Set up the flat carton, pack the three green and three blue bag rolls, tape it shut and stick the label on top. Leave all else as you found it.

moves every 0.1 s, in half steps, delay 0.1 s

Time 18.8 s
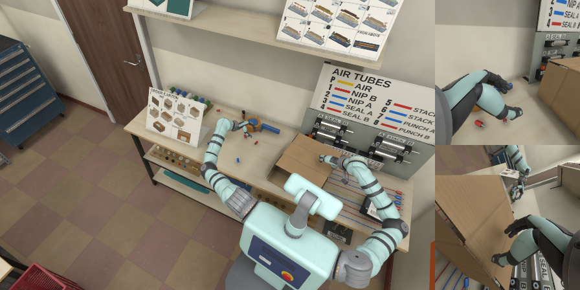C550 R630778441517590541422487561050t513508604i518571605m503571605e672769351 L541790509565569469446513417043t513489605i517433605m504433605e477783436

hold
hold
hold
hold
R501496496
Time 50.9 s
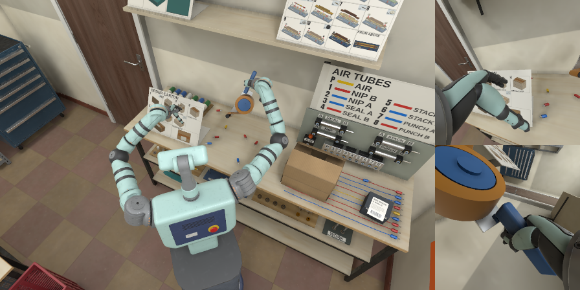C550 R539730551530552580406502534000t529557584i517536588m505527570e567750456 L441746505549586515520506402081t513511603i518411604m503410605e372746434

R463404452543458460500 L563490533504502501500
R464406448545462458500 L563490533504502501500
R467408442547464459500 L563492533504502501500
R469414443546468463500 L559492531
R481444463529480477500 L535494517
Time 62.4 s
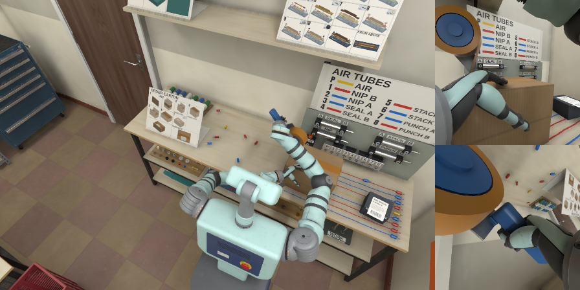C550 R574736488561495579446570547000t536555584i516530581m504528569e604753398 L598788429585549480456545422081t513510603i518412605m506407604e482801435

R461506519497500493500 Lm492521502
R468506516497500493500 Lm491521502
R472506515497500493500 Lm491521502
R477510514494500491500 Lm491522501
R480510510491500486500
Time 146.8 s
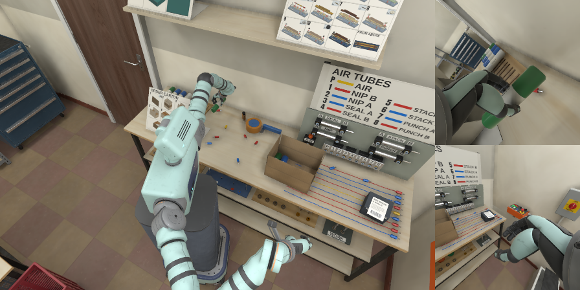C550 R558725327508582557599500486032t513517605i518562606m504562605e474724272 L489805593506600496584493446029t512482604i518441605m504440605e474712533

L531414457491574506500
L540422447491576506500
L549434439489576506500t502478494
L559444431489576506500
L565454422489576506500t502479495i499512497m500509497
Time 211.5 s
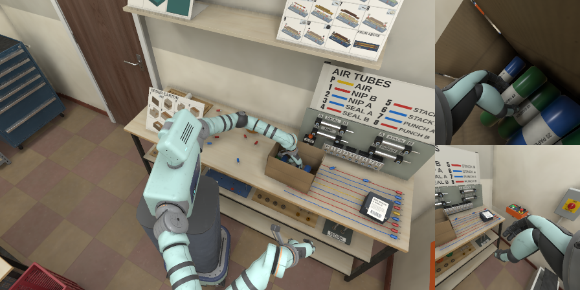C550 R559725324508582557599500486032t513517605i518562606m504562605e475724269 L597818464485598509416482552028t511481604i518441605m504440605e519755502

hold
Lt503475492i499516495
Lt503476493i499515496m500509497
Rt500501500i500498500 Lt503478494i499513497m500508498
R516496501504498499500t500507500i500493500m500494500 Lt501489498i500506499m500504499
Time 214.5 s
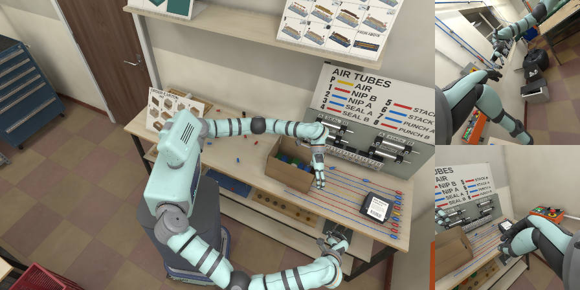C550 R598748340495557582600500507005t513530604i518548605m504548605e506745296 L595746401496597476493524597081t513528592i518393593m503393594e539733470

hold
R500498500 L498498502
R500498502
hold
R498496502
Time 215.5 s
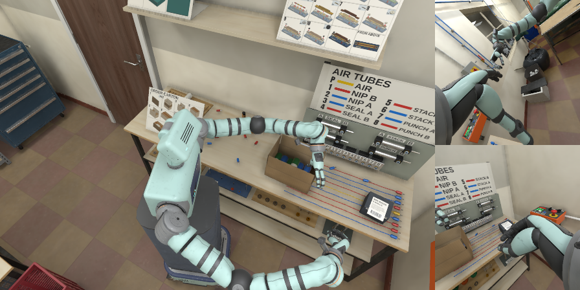C550 R600748341494558581600500508005t513530604i518548605m504548605e508745297 L595746402497597475492524597081t513528592i518393593m503393594e539733471

B509486534
B512482543
B514479551
B516476558
B517473564
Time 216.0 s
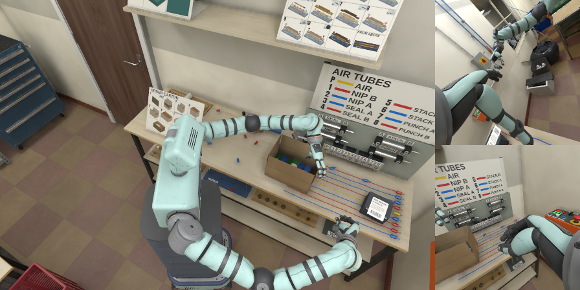C550 R611749354482557580598500522005t513530604i518548605m504548605e527745298 L598747414500597475479524595081t513528592i518393593m503393594e532733474

B519471569
B521470574
B521469576
B522468578
B522468578
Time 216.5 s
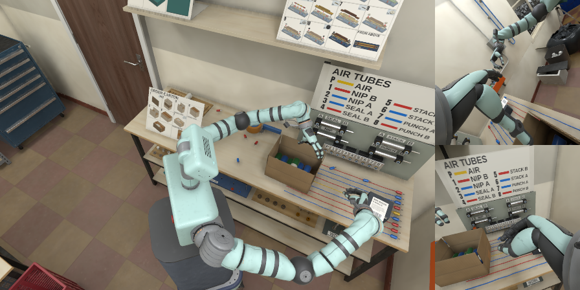C550 R628749387459557571587500550005t513530604i518548605m504548605e561745307 L598747440507597476451524584081t513528592i518393593m503393594e519733478

B521468577
B521469575
B520471571
B518473566
B517475560
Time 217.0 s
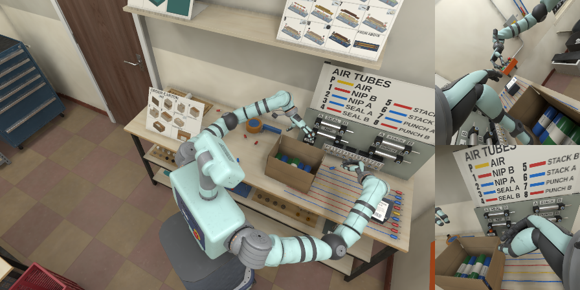C550 R635749422440557556569500573005t513530604i518548605m504548605e594745326 L591747464514597480429524566081t513528592i518393593m503393594e503733478

B515477554
B512481546
B510484537
B507488528
B505492519
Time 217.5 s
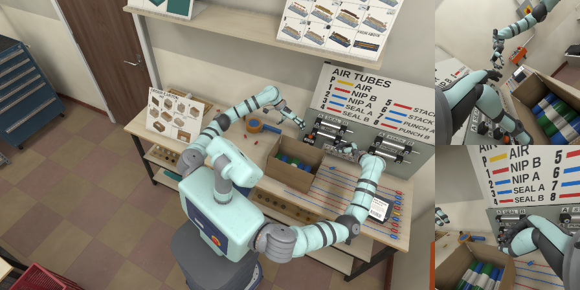C550 R634749444431557544554500584005t513530604i518548605m504548605e612745344 L583747478517597482418524552081t513528592i518393593m503393594e493733475

B502496509
hold
hold
hold
hold
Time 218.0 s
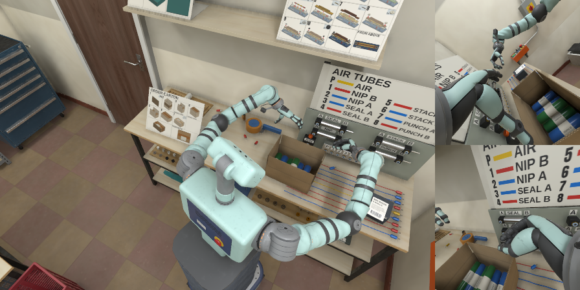C550 R633749447430557543552500585005t513530604i518548605m504548605e615745348 L581747480518597483417524550081t513528592i518393593m503393594e491733475

hold
R498500498 L498500498
R498510498e498516508 L498510500e509518498
R498526500e500536510 L498526500e510540500
R498542502e504550509 L498542500e509554504
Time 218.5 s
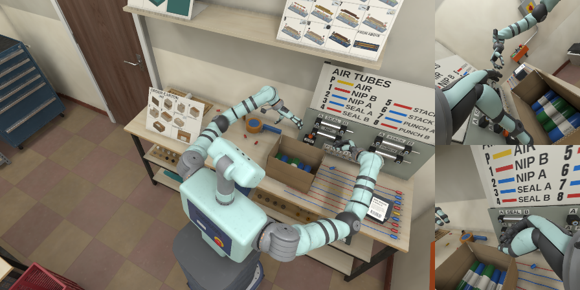C550 R633751447430557543552500585005t513530604i518548605m504548605e615747348 L581749480518597483417524550081t513528592i518393593m503393594e492735475

R500550500e505554505 L498550502e507560506
R500542498e505550503 L498544500e507552507
R498534498500500502500e507544504 L498534498e507544507
R495530497e509542504 L496530497500500500500e506542509
R495532497e509544504 L496534497e506544511
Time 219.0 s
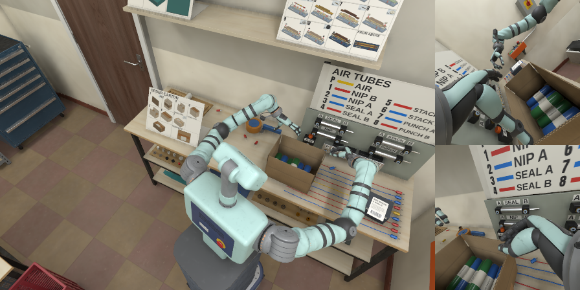C550 R633764448430557543552501585005t513530604i518548605m504548605e616761348 L581762480518597483417524550081t513528592i518393593m503393594e492750477

R498532500e510544502 L496534497e506544511
R498532500e512544502 L496532499e504544511
R496528497500500498500e512542500 L496526499e503542513
R496514497e514534501 L497514495e505532513
R495498495e510514502 L497500495
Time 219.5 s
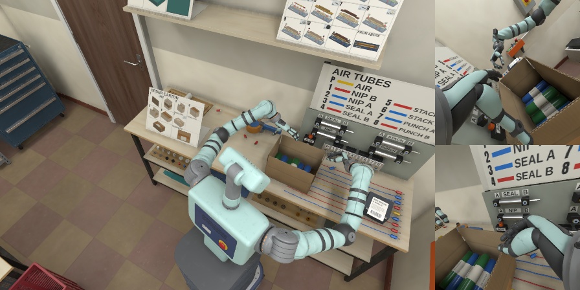C550 R633774448430558543553500585005t513530604i518548605m504548605e620774347 L581772480517597483417524550081t513528592i518393593m503393594e492763480

R495492495 L496494497
hold
hold
hold
R503546496 L503530495
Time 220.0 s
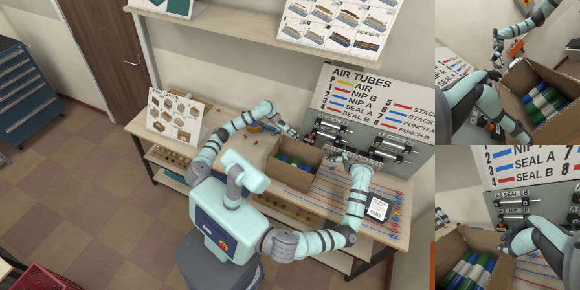C550 R632773447430558543552500585005t513530604i518548605m504548605e621775346 L581771480518597483417524550081t513528592i518393593m503393594e492764482

R506584491502498500500 L508556489500500498500
R504572493 L506562493
R499544496 L501556496
R496530499 L498554498
R494526501 L496550499
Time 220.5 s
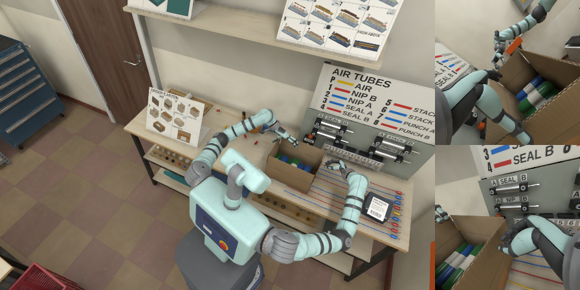C550 R634789446430557543552500586005t513530604i518548605m504548605e618783345 L582786478518597483417525550081t513528592i518393593m503393594e491773480

R496514499 L496530499
R496502501 L501510496
R480494510498500498500 L519496486
R461490519497500495500 L538492475
R454496523496500491500 L543496470
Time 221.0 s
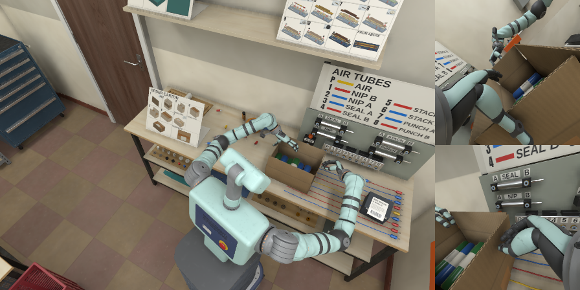C550 R630792448430558542552500586005t513530604i518548605m504548605e617785345 L585791477518597483417524550081t513529592i518393593m503393594e492777478

R452504525494500489500 L543502470
R453514521492500488500 L541512472t499499501
R456524515492500488500 L538522473502500500500
R467534503494500491500 L531532478503500505500
R479540492494498491500 L526540481506500509500t499498502
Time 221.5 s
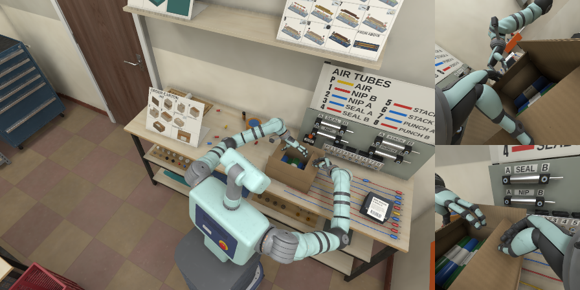C550 R620796453437568539552499585005t513530604i518548605m504548605e617785347 L596795470517597483417523551081t513529591i518393593m503393594e502776473

R489538485494498491500 L522546484511500517500t499498502
R493528484495500493500 L517546489514498521500
R493510484496500497500 L510540492514498519500
R493484482m499501501 L506532493511500517500t499497502
R493440476502500502500m499500501 L501518496506500509500t499497502
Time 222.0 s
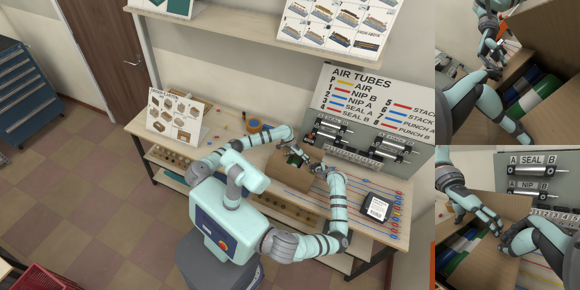C550 R617802450441573536552500586005t513530604i518548605m504549605e616788344 L600807467500600494415503552081t513529592i518393593m503392593e511774468

R490402469503498505500
R477402461507486497500m500499500
R463422452511472484500 Lt499497502
R449452449517460469500 Lm501501501
R438478446519450459500 Lm501501502
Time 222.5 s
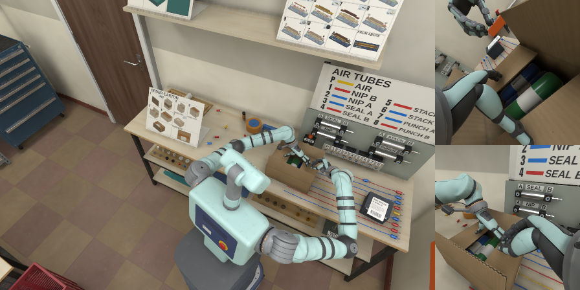C550 R612782441442574534543492590005t513531604i518548605m503548606e621780336 L600808467498600496414500552081t513529591i518393593m503392593e513773467

R434492445518446455500 Lt499496503
R436502456515450458500e494516489
R453528492510470473500e487530514 Lm501502501
R472552529502488490500e481538533
R497538544496500499500
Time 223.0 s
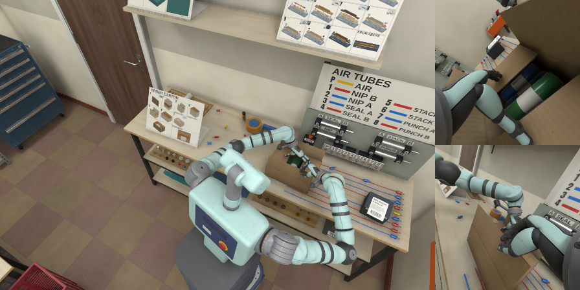C550 R597782430460588526497471596005t513531604i518548605m503548606e620784332 L600808467498600496414500552081t512529592i518393593m503392594e513773467

R519516547495508503500
R525512546495512503500m500503501 Lt500496502
R525516546493516503500m500505501
R524522542493516505500m500506502
R521526537495514505500m500508502
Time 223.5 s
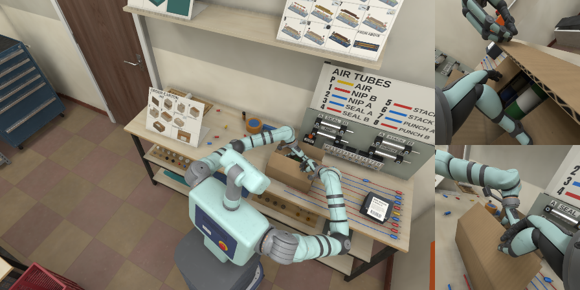C550 R600790442460588524504475597003t513531604i518548605m504543604e618786342 L601808467498600496414500552081t512528591i518393593m503393594e513773467

R514516521498510502500m499509503 Lt501497502
Rm499509503 Lm502502501
Rm499510504 Lt501498502
hold
R502504502498502500500m499510504 L498498500i500505503m501504503
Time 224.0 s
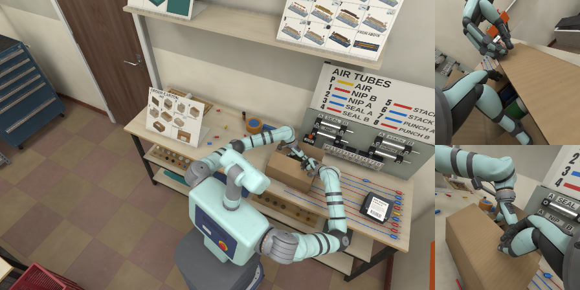C550 R603793447460588525511478597004t513531604i518548605m504546604e617786345 L601808467498600496414500552081t512528592i518393593m504392594e513773467

R501520504498506502500 L496478501t501493506i500510507m500509507
R503534507495508503500m499509504 L495452503498492500500t500489508i500513509m500512509
R499532504496506501500 L491436513492466500500t500490507i500512508m500513508
R494524499498504500500 L483430523485442501500t500493504i500513507m500513506
R493518496498504502500m500504502 L478428526482432500500t500495502i500514504m500513503
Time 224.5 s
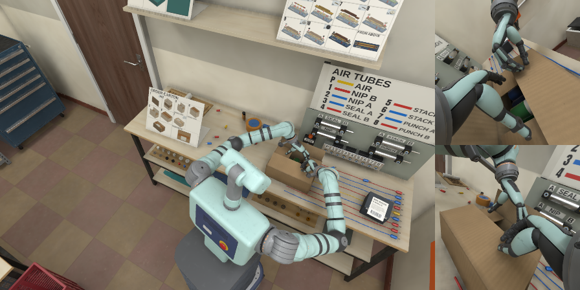C550 R604800448460588525516481597007t513531604i518548605m503552606e616788345 L600798469498600491406502535081t513518599i518406602m504405603e510770470

R493518494m500502501 L481428525482430500500t500496502i500507502m500512502
R493520494500502502500m500500501 L483432525482428500500t500494503i500503501m500503501
R495518495498504502500m500497500 L485438525482428500500t500494503i500502500m500504500
R495512495498502500500m500496500 L490456527482430500500t500490503
Rm500494499 L498480530482428500500i500506501m500504500
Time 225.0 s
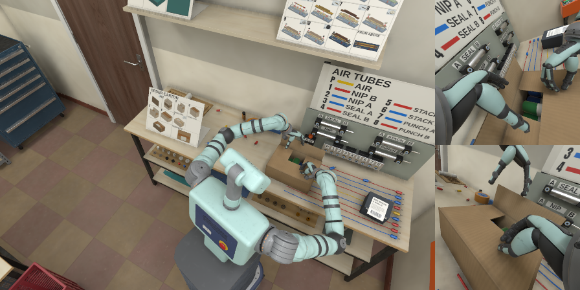C550 R604803447460588525520481596009t513530604i518548605m503556607e615791344 L596780476510597477406502467081t513511603i518417606m504417605e499762479

Rm501492498 L502492531482428500500t501475503i499517501m500510500
Rm501490498 L502498529484432499500t500496501i500501500m500501500
Rm500489497 L500520518486442499500t500485501i500508500m500504500
R495510497m500488497 L496542507490454500500t500509498i500490499m500495500
Rm500488496 L487540485494474501500i500493499
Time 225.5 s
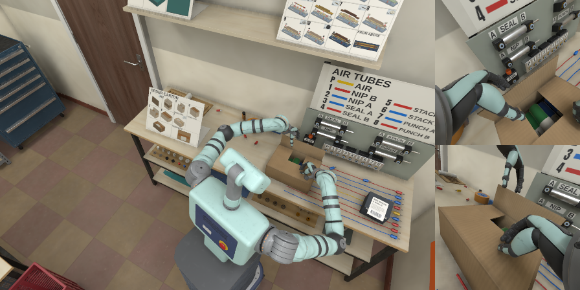C550 R604803448460588526519481596008t513530604i518548605m504555607e615791343 L597781483525593473439493421059t513496606i518425606m504422605e499758480

Rm500487496 L477524465493492503500t500510498i500492499
Rm500487496 L472516457493500505500
Rm500488496 L473516454491502504500
Rm500490497 L474524456491502506500m499503501
L477536461493500507500m498505501
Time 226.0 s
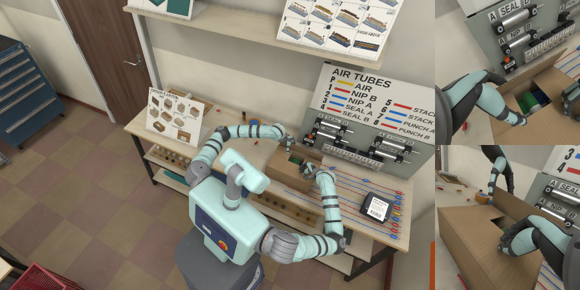C550 R603803448460588525519481596004t513531604i518548605m504546605e615791344 L591788475527592470449487415075t513503604i518416605m505414604e495761481

Rm500496499 L484548470500500502500i500503500m498506501
Rm500498500 L491554482509502496500m497508501
Rm500499500 L496554489516502491500m497508501
Rt499499501m500500501 L499550494518500490500i500499500m497506501
Rm500501501 L500540498516500491500m498504501
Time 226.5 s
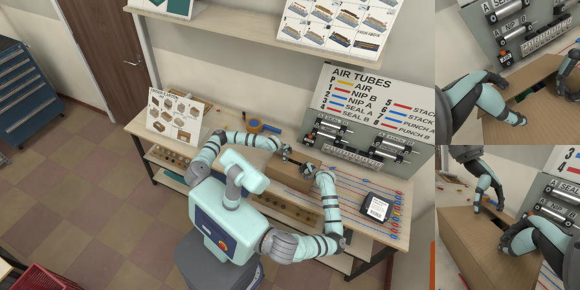C550 R603803447460588525519481596002t513531604i518548605m504543603e615791344 L587801469531593478448497415071t513503604i518419605m504420605e491768481

Rm500502502 L500530498511500494500m498501501
Rt498498501m499503502 L500518500m498499501
Rt498497500m499504502 Lm498497501
Rm499504502 Lm498497501
Rt498496500m499505502 Lt499500500m498496501
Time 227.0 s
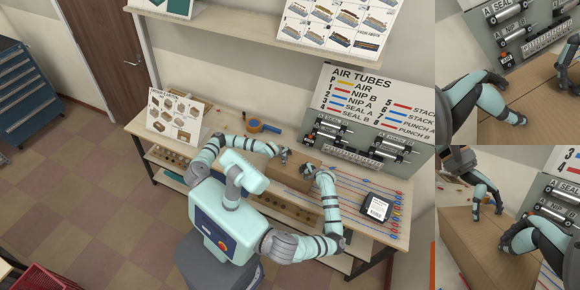C550 R603803447460588525519481596001t513532604i518548605m503544604e615791344 L587804469535592485448506415070t514503604i518418605m504423605e490772480

R502504500t498494501i500502500m500507503 L502510500m498495501
R502484500t499487501i500508500m499515503 L502490500t498501500
R502458498t499479500i500513500m499519502 L500462500m498494501
R505436495t500479499i500517500m500524501 L493438503m499494501
R511426488t501486499i500515500m501528498e516464503 L484424507t501500500
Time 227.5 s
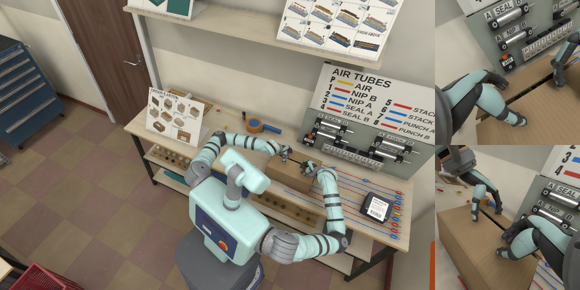C550 R604798447460588525520482596026t512518605i518557605m503557605e616788344 L588798469534593485448505415073t512503604i518418605m502417606e490770481

R517420475500504502500t501494500m501524498e518462493 L467410514498502498500
R524416464499510504500m501508499 L448404522496504497500m501502499
R529416451496516507500m500494501 L429414528495508495500m501503499
R533422439496522509500m500489501 L414426531491512494500
R533428429496528511500 L407432534489514494500
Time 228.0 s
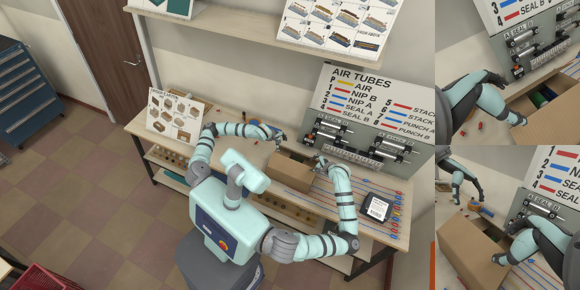C550 R611776438459587527530485594051t513509605i518569605m504576605e622776339 L575776475537591480445504417073t513503604i518418605m503417606e479758486

R533432421495532513500m500496500 L407434536489514492500
R533434417495534515500 L407436536487514491500
R533434417493534515500 L407434534487514491500
R533434417493534515500m500499500 L407434534487514491500
R530438423493532515500e489444436 L414440533489514492500
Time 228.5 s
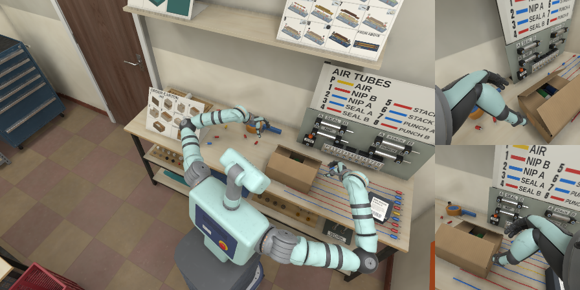C550 R620757416458583537559494580048t513509605i518569605m504570605e625759318 L549758484541585466435501424073t513503604i518418605m503418605e449750485

R518462453496520509500 L447460520
R505488485 L482484507
L499498504498502500500
hold
L498498500500500500500
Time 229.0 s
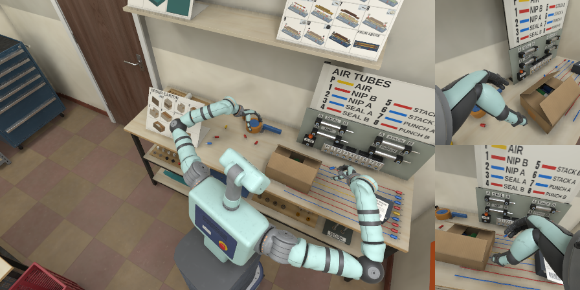C550 R624751408458582540569500573048t513509605i518569605m504570605e623752308 L540751488542582460431500428073t513503604i518418605m503418605e437746482

hold
hold
R497496495 L496498497
L496498497
hold
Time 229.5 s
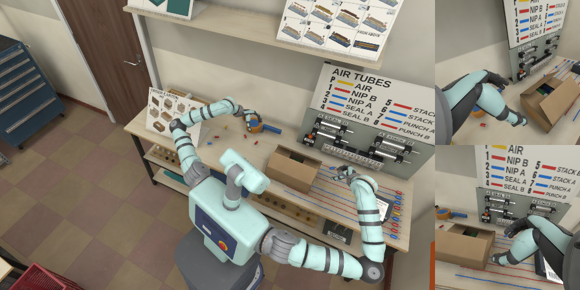C550 R624751408458582540569500573048t513509605i518569605m504570605e623751308 L540751488542582460431500428073t513503604i518418605m503418605e437746481

hold
hold
B500500503
B501502511
B503505522
B504507533
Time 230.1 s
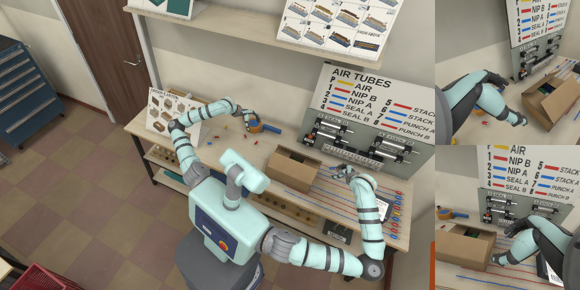C550 R622751411457581539567500574048t513509605i518569605m504570605e624751310 L536751489542582462433500426073t513503604i518418605m503418605e435745481

B505508544
B505510553
B506512560
B507514567
B507515572
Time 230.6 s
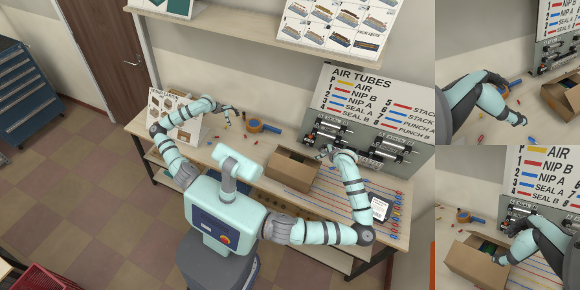C550 R609751438451582531553500585048t513509605i518569605m504570605e628751339 L511751500548582469446500416073t513503604i518418605m503418605e411745473

B507515574
B508515575
B508515575
B507515572
B506514567
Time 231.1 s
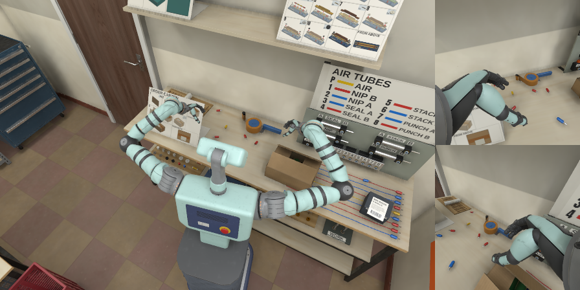C550 R574751479444582514524500597048t513509605i518569605m504570605e624751387 L462751507556582486475500403073t513503604i518418605m503418605e378745453

B506512561
B506510553
B505509543
B503507533
B502504522
